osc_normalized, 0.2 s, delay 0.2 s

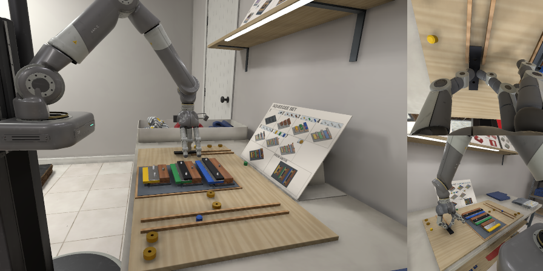R 540 209 48, 0 0 -100, 14 -99 0, 3, tips 0 -13 176, 30 98 175, 0 13 178, -30 106 171. Base. Camera 449 -776 341, 16 96 -23, 99 -16 4

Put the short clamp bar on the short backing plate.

[-0.082, -0.155, 0.133, 0.001, -0.003, 0.232, 1.00, 0.000, 0.000, 0.000, 0.000, 0.000, 0.000, 0.000, 0.000, 0.000, 0.000, -0.033, 0.018, 0.000, 0.000, 0.000]
